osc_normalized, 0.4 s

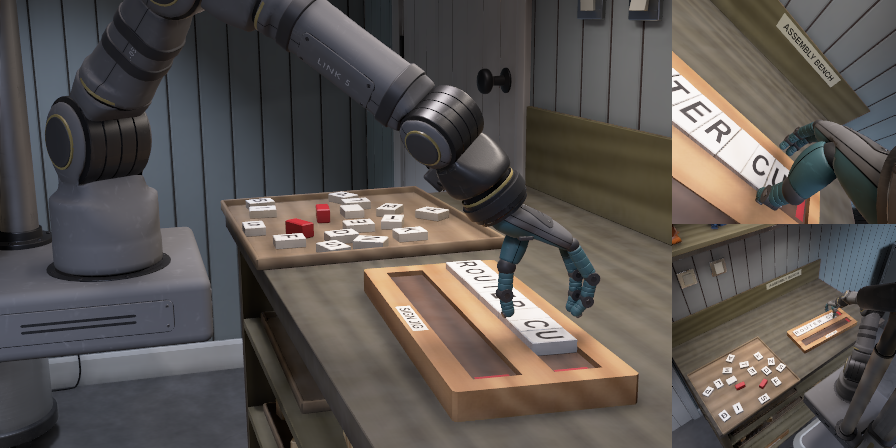R 494 -307 63, 0 1 -100, 99 -14 0, 55, tips 13 5 105, 18 73 105, 4 74 105. Base. Camera 93 -1165 369, 21 95 -23, 98 -22 -3

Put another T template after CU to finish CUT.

[0.018, 0.447, 0.031, -0.005, 0.007, -0.496, -0.36, 0.000, 0.000, 0.000, 0.000, 0.000, 0.000, 0.000, 0.000, 0.000, 0.000, 0.000, 0.000]
